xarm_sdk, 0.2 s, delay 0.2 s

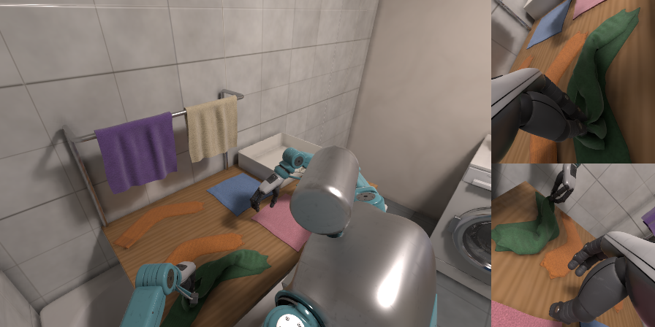R 464 -143 122, 6 16 -99, 34 92 17, 55, tips 15 12 124, 21 82 125, 4 82 125. L 445 250 61, -3 3 -100, -54 84 4, 0, tips 13 -38 125, 21 -48 125, 4 -49 125. Base. Camera 30 456 762, 57 -64 -51, -75 -66 -1
right.set_servo_cartesian([463.7, -142.6, 122.2, 170.1, -0.2, 159.6])
right.set_gripper_position(487)
right.move_thumb(15.2, 11.9, 124.5)
right.move_index(21.4, 81.8, 124.9)
right.move_middle(4.3, 81.8, 125.0)
left.set_servo_cartesian([444.5, 249.9, 60.7, 177.5, -0.4, -147.3])
left.set_gripper_position(0)
left.move_thumb(13.2, -37.7, 125.1)
left.move_index(21.3, -48.4, 125.0)
left.move_middle(4.4, -49.4, 124.9)
base.move(0.0, 0.0, 0.0)

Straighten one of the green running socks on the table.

right.set_gripper_position(489)
right.move_thumb(15.3, 11.3, 124.3)
right.move_index(21.4, 81.9, 124.9)
right.move_middle(4.4, 81.9, 124.9)
left.set_servo_cartesian([438.7, 269.1, 38.4, 179.2, -0.2, -158.1])
left.move_thumb(16.2, -50.1, 121.3)
left.move_index(20.7, -41.0, 122.2)
left.move_middle(4.5, -46.8, 123.7)
